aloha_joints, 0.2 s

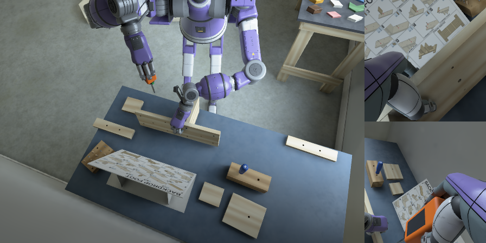R joints 144 41 -72 90 94 -93 28, 517 -135 522, 0 0 -100, 91 42 0, 34, tips 1 21 122, 19 68 125, 6 73 126, -13 73 121. L joints 95 18 -85 91 39 -64 55, 557 -67 104, 2 -1 -100, -90 43 -2, 12, tips 18 -33 124, 21 -62 125, 5 -58 125, -13 -54 121. Torso joints 420. Base. Camera 1005 95 1194, -40 -12 -91, -12 99 -8
[1.661, 0.312, -1.475, 1.596, 0.675, -1.122, 0.952, 0.13, 0.018, -0.033, 0.124, 0.021, -0.062, 0.125, 0.005, -0.058, 0.125, -0.013, -0.054, 0.121, 2.513, 0.721, -1.252, 1.569, 1.646, -1.616, 0.486, 0.35, 0.001, 0.021, 0.122, 0.019, 0.068, 0.125, 0.006, 0.073, 0.126, -0.013, 0.073, 0.121, 0.420, 0.000, 0.000, 0.000]

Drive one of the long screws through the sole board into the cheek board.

[1.674, 0.356, -1.463, 1.732, 0.556, -1.161, 1.032, 0.00, 0.023, -0.084, 0.091, 0.019, -0.031, 0.109, 0.005, -0.043, 0.117, -0.012, -0.047, 0.118, 2.512, 0.721, -1.253, 1.572, 1.645, -1.616, 0.488, 0.19, 0.019, 0.072, 0.098, 0.020, 0.037, 0.111, 0.005, 0.053, 0.118, -0.009, 0.068, 0.120, 0.421, 0.000, 0.000, 0.000]
